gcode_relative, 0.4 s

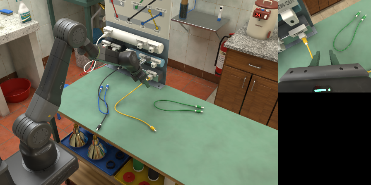R 710 -123 114, 46 -20 -87, -39 -92 0, 32. Base. Camera -306 -812 979, 65 47 -60, 60 -80 2

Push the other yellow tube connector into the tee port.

G91 G1 X-55.2 Y-49.6 Z-11.6 A0.2 B0.0 C-24.8 S31.8
